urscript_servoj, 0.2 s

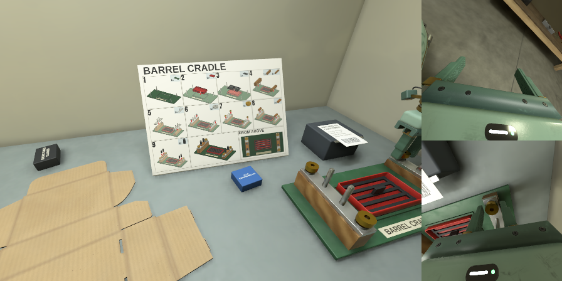R joints 130 75 -112 62 -124 116 -48, 491 -634 915, 0 0 -100, -8 -100 0, 36. L joints -1 25 -47 34 78 -77 44, -113 357 383, -86 -8 -51, -27 91 31, 110. Torso joints 187. Base. Head -14 34. Camera 222 -22 1237, 80 -20 -56, -25 -97 0
servoj([2.2734, 1.3123, -1.9462, 1.0885, -2.1711, 2.0255, -0.8362]) # right
rq_move(171) # right
servoj([-0.0110, 0.4368, -0.8147, 0.5865, 1.3596, -1.3425, 0.7698]) # left
rq_move(0) # left
set_torso([0.187])
set_base([0.000, 0.000, 0.0000])
set_head([-0.2484, 0.5991])

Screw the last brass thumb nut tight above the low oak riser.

servoj([2.2956, 1.3116, -1.9721, 1.0914, -2.1640, 2.0211, -1.3311]) # right
servoj([-0.0133, 0.4394, -0.8147, 0.5932, 1.3599, -1.3431, 0.7730]) # left
set_base([0.000, 0.000, 0.0002])
